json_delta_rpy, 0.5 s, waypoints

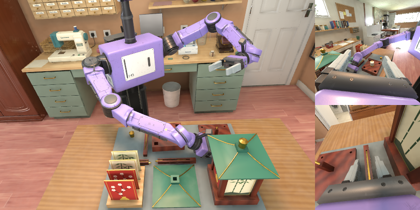R 703 73 33, 45 72 -53, 85 -53 0, 44. L 515 206 316, 1 -100 -6, -97 0 -24, 94. Base. Camera 1050 -403 733, -70 37 -61, 51 86 -7

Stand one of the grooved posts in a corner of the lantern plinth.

{"right": {"position": {"x": 0.8, "y": 0.6, "z": -1.1}, "rotation": {"roll": 0.1, "pitch": 0.0, "yaw": -0.1}, "grip": 0.04}, "left": {"position": {"x": -0.1, "y": -0.1, "z": 0.1}}}
